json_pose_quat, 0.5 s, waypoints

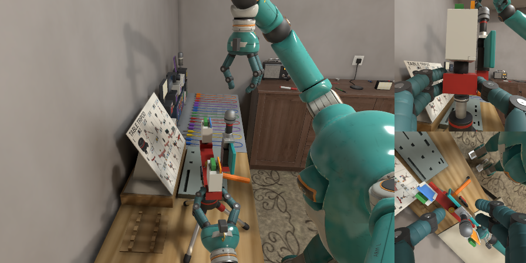R 381 -88 508, -4 5 -100, -86 51 6, 41, tips 0 -30 145, 12 29 146, -12 29 147. L 445 118 276, 18 -93 33, -98 -19 -1, 35, tips 0 27 145, 12 -26 146, -12 -25 146. Base. Camera 453 655 747, 6 -88 -47, -100 -8 1
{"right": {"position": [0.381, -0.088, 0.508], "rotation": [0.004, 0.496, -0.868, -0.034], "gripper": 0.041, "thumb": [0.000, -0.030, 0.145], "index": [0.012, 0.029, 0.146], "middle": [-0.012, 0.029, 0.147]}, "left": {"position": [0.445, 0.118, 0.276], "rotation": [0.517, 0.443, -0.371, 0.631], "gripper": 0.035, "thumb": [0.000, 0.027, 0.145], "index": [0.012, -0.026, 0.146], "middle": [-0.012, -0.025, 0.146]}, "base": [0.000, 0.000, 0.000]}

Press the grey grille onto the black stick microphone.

{"right": {"position": [0.350, -0.159, 0.505], "rotation": [0.008, 0.496, -0.868, -0.035], "gripper": 0.042, "index": [0.012, 0.030, 0.146], "middle": [-0.012, 0.030, 0.146]}, "left": {"position": [0.446, 0.116, 0.276], "rotation": [0.519, 0.447, -0.364, 0.632], "gripper": 0.021, "thumb": [0.000, -0.008, 0.129], "index": [0.012, 0.001, 0.136], "middle": [-0.012, 0.004, 0.133]}}
